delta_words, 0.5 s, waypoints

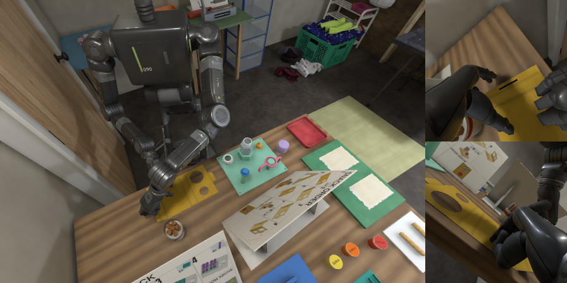R -226 820 346, 29 81 -51, 50 -58 -64, 0, tips 21 44 80, 17 47 124, 6 43 75, -10 40 67, -22 38 60. L -252 773 249, 15 98 9, 83 -17 52, 96, tips 16 11 123, 23 -105 124, 6 -103 126, -10 -40 66, -21 -39 60. Base. Camera 830, -3 81 58, 100 4 0

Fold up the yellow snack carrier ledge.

R left 4 down 8 near 1 tipleft 1t500500500i500499500m500500501r500500500l500500500 L left 2 down 4 near 2 close 8t499494501i500506501m500503499r500500499l500500500 B500500500
